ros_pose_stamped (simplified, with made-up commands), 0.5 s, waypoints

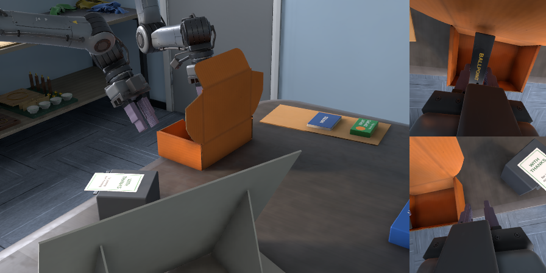R 449 -174 125, 62 -2 -79, -3 -100 0, 30. L 483 48 108, 27 -8 -96, -3 -100 7, 34. Base. Camera 1284 -1003 631, -56 71 -42, 79 61 -3
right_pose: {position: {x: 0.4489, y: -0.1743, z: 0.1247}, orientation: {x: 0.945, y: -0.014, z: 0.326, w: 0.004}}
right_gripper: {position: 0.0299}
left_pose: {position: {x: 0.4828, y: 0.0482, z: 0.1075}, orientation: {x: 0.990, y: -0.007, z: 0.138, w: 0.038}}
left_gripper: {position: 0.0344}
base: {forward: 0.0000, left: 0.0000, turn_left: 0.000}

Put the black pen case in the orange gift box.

right_pose: {position: {x: 0.4490, y: -0.1744, z: 0.1248}, orientation: {x: 0.945, y: -0.014, z: 0.326, w: 0.004}}
left_pose: {position: {x: 0.4875, y: 0.0483, z: 0.0608}, orientation: {x: 0.997, y: -0.009, z: 0.080, w: 0.013}}
left_gripper: {position: 0.0267}
base: {forward: 0.0002, left: -0.0002, turn_left: 0.000}
